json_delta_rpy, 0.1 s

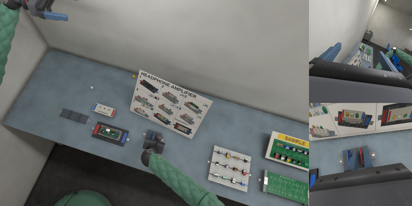R 676 -401 38, 71 -3 -70, -4 -100 0, 18. L 893 23 660, 15 -99 -7, -98 -16 14, 110. Camera 374 -404 1230, 39 5 -92, 26 -96 5

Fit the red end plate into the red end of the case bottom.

{"right": {"position": {"x": -0.2, "y": 0.3, "z": -0.3}, "grip": 0.00}, "left": {"position": {"x": 0.0, "y": -0.1, "z": 0.0}}}
